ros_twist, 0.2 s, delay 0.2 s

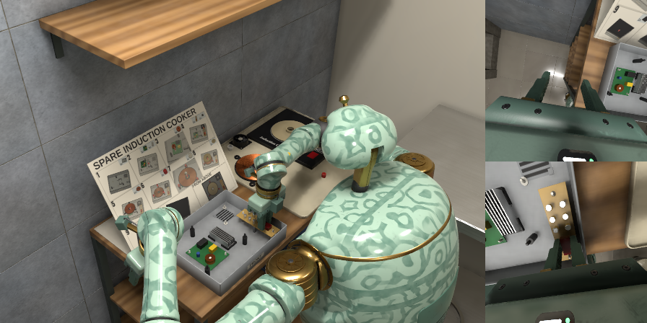R 385 9 45, 4 1 -100, 6 -100 -1, 17. L 401 403 153, 37 2 -93, 6 -100 0, 59. Base. Camera -297 812 1079, 55 -57 -61, -71 -70 1

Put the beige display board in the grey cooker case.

right_twist: {linear: {x: -0.003, y: -0.003, z: 0.001}, angular: {x: 0.02, y: -0.02, z: -0.04}}
right_gripper: {position: 0.032}
left_twist: {linear: {x: 0.000, y: 0.000, z: 0.000}, angular: {x: 0.00, y: 0.00, z: 0.00}}
left_gripper: {position: 0.059}
cmd_vel: {linear: {x: 0.000, y: 0.000}, angular: {z: 0.00}}
